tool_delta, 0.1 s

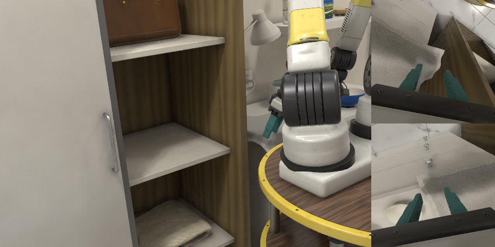R 467 492 1408, -20 91 36, -88 -1 -48, 50. L 265 491 1286, -32 91 25, -63 0 -78, 50. Camera 1340, -3 32 95, 100 8 0

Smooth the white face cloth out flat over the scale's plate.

R485500474500502500500 L487500474500502500500
